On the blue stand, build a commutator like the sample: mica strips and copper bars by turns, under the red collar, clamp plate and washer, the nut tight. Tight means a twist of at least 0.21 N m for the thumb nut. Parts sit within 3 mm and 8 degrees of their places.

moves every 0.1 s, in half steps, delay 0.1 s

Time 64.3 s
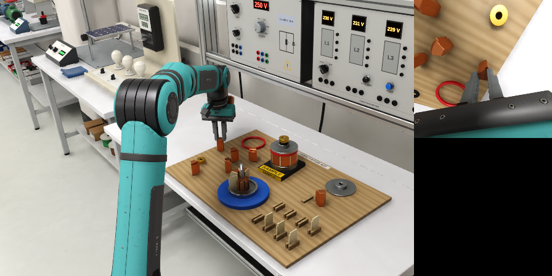C529 R498685591500600500404500529017

R507394400499494498500
R510390372501494498500
R512408353499492498500
R511432344499492498500
R510460342498492499500
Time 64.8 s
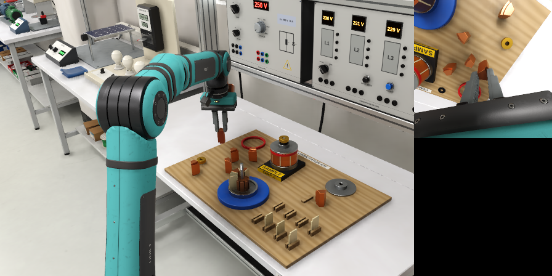C529 R500666571501600500403501526017

R512480342500492498500
R512492343500492498500
R513496347500492498500
R508496367498494498500
R507496394498496498500
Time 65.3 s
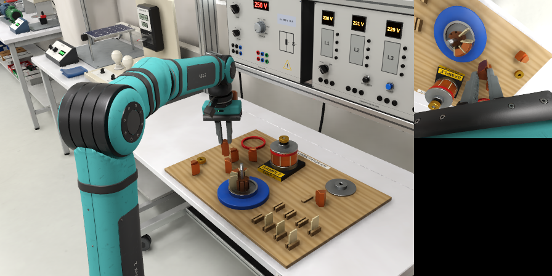C529 R502662539502600500402502520017

R505496432
R503500463500498498500
R501510484
R499522494
R499526496
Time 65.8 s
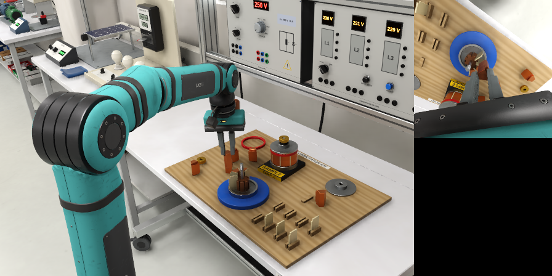C529 R504662525503600500402503518017

R499522496
R499512496
hold
hold
hold
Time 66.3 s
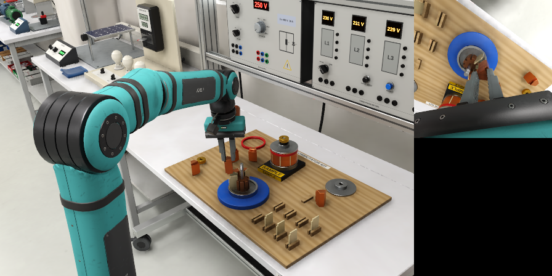C529 R504667524503600500402503517017

hold
R500500498
R500504500
R500508500
R500510500
R500510498
R499512496
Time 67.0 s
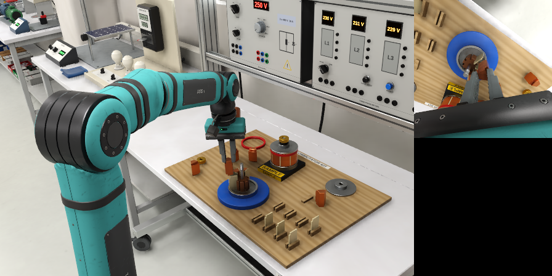C529 R504669525503600500402503517017

R499512496
R501512496
R502510498
R502510498
R502510498
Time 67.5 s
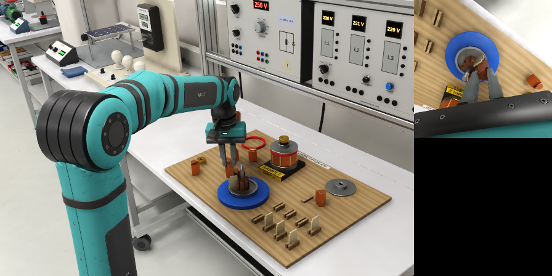C529 R504672525503600500402503517017

R502510498
R502510498
R502510498
R502510498
R502512498
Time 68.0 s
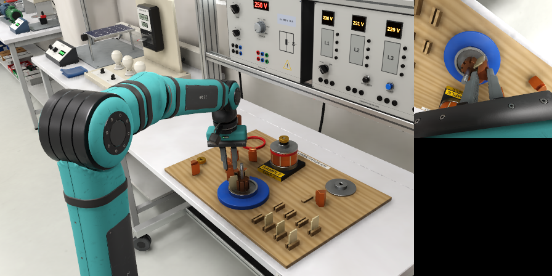C529 R505675525503600500402503517017

R502512498
R502512498
R501510496
R501510496
R502508498
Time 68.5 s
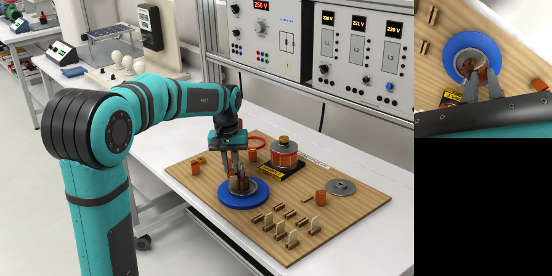C529 R505678525503600500402503517017

R500506498500500500508
hold
R500500498500500500510
R500496498500500500503
hold
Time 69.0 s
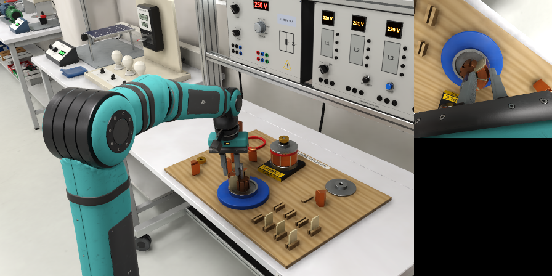C529 R505680524503600499402503517026

hold
hold
hold
hold
R496482499
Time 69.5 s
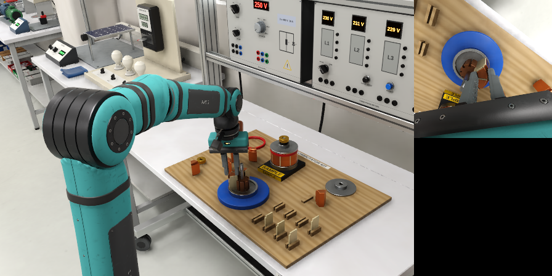C529 R505679524503600499402503517021

R494468499
R493458495502502500500
R493464485502506500500
R490476457500516502500
R490486427500528502500
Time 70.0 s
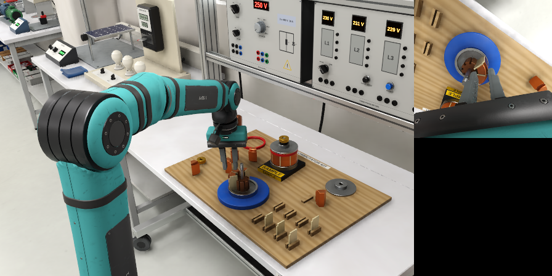C529 R504674524503600500402503519021

R497494388500544502500
R510496361500558502497
R534498352501566502500
R559498356501570502500
R584498374501568502500
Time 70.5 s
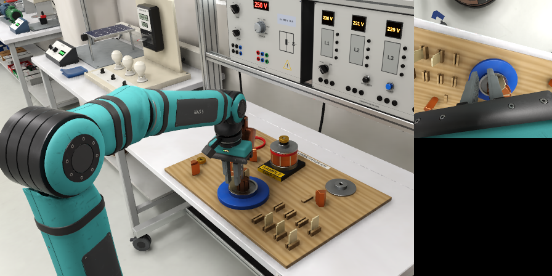C529 R506673500501600500415501552018

R598498392501564502500
R595500420500552500500
R579508446499538499500
R550530469498522499500
R525550486
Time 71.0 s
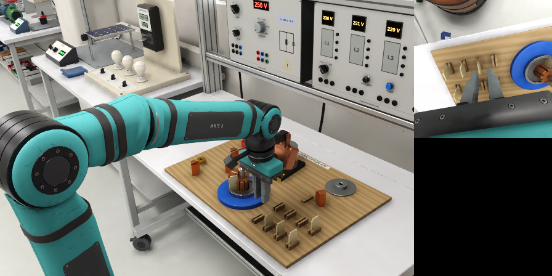C529 R524674481500600501441499581018

R506556495
R501546498
R498526499
R498512499
hold
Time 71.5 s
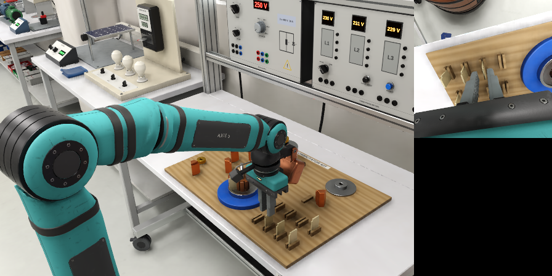C529 R526683480500600500443500582018

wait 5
R500500500
hold
hold
hold
hold
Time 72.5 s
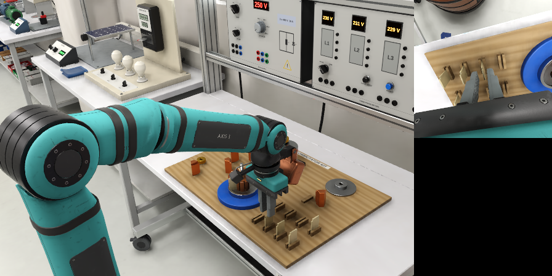C529 R526684481500600501443500582018

R498510499
R498522499
R498532499
R499532497498500499500
R499522497
R498512499
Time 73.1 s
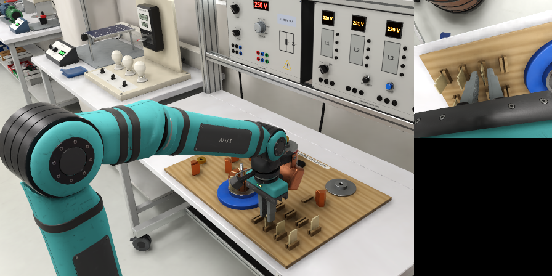C529 R526689481500600500443500582018

hold
R498500499500500500483
hold
hold
hold
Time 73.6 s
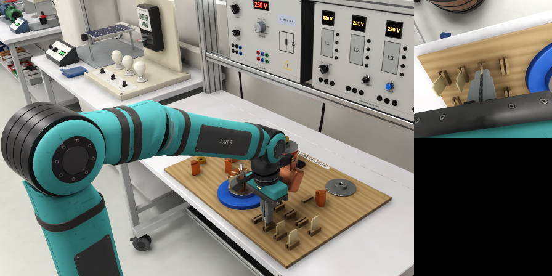C529 R526690481501600500443501582003

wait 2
R498496499
R498484499
R498468499
R498440499
R496420502500498500500
R489420516500492500500
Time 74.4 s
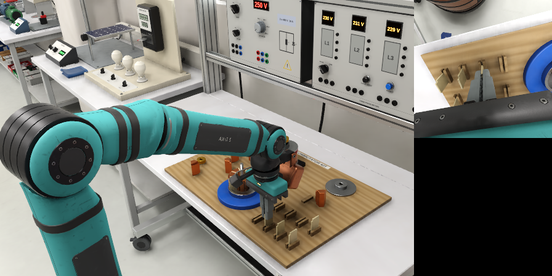C529 R526686481501600500443501582003

R478432538500486500500
R464460572499476502500
R448480601499468502500
R437494621502462501500
R430498628502458501500
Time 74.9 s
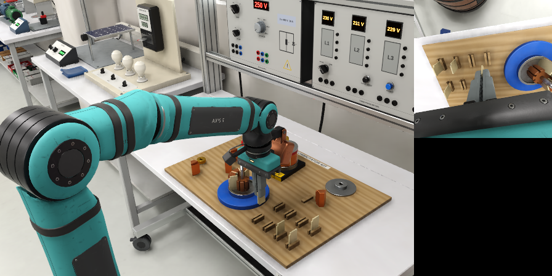C529 R521674490501600499434501575003

R436498619501462501500
R445498601501468501500
R462500568501478502500
R477498539503486500500
hold
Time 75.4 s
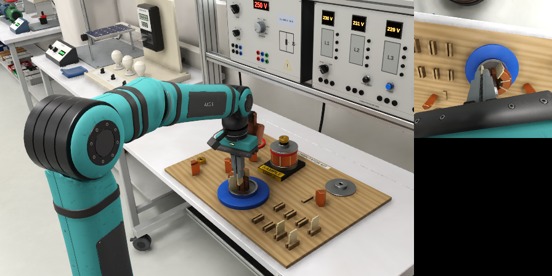C529 R509674513501600499417501556003

hold
hold
R499498498
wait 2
R499500498
R501504497
R502510499
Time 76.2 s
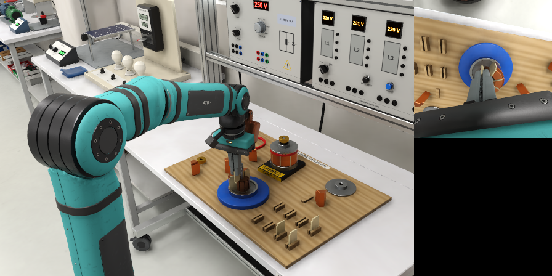C529 R508674516500600500416500554003

R502512499
R500512500
R499512498
R499512498
R499512498
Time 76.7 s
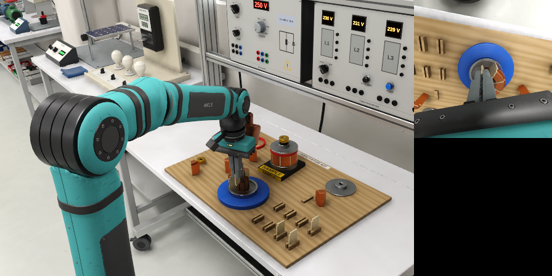C529 R508677516500600500416500554003

R499512498
R499512498
R499512498
R500512500
R500512500
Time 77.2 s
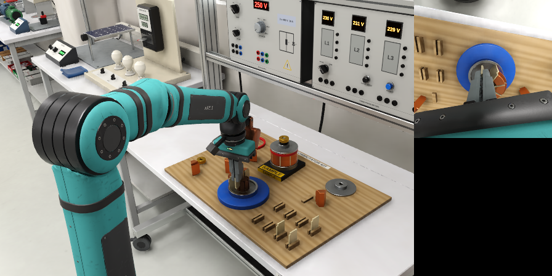C529 R508680516500600500416500554003

R501512497
R501512497
R501514497
R499512498
R499510498
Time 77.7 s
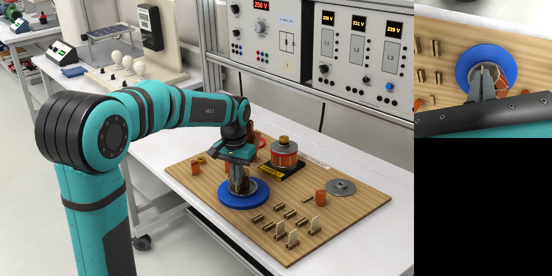C529 R508683516500600500416500554003

R499506498
hold
hold
R499500498501500502510
R499500498501500502507
